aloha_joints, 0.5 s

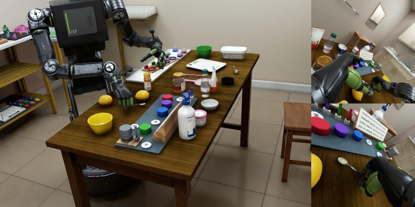R joints 47 0 -80 77 13 -71 64, 464 124 767, -1 0 -100, 96 27 -1, 0, tips 18 35 107, 19 54 107, 6 43 67, -10 41 60, -21 40 54. L joints -41 16 35 129 93 -38 21, 328 309 943, 55 -80 -26, -82 -57 1, 96, tips 15 10 124, 21 -103 125, 4 -104 125, -12 -104 122, -28 -101 104. Torso joints 438. Base. Camera 1904 -155 1514, -86 25 -45, 32 94 -9
[-0.723, 0.288, 0.618, 2.252, 1.619, -0.656, 0.369, 1.00, 0.015, 0.010, 0.124, 0.021, -0.103, 0.125, 0.004, -0.104, 0.125, -0.012, -0.104, 0.122, -0.028, -0.101, 0.104, 0.817, -0.006, -1.389, 1.352, 0.230, -1.239, 1.125, 0.00, 0.018, 0.035, 0.107, 0.019, 0.054, 0.107, 0.006, 0.043, 0.067, -0.010, 0.041, 0.060, -0.021, 0.040, 0.054, 0.438, 0.000, 0.000, 0.000]

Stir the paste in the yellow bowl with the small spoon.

[-0.723, 0.287, 0.618, 2.252, 1.619, -0.656, 0.369, 1.00, 0.015, 0.010, 0.124, 0.021, -0.103, 0.125, 0.004, -0.105, 0.126, -0.012, -0.104, 0.122, -0.028, -0.103, 0.103, 0.805, -0.008, -1.394, 1.329, 0.218, -1.214, 1.126, 0.00, 0.018, 0.039, 0.104, 0.020, 0.050, 0.105, 0.006, 0.044, 0.067, -0.010, 0.041, 0.060, -0.021, 0.040, 0.054, 0.438, 0.000, 0.000, 0.000]
